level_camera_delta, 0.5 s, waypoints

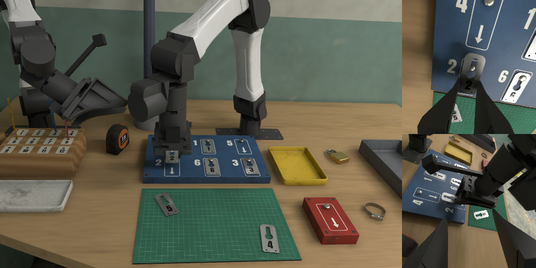R -157 303 668, 84 53 -13, 24 -56 -79, 75. L -46 426 671, 1 100 1, 100 -1 9, 29. Camera 478, 3 48 88, 100 -5 0

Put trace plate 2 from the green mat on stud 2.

R500500500 L500506502500501500495
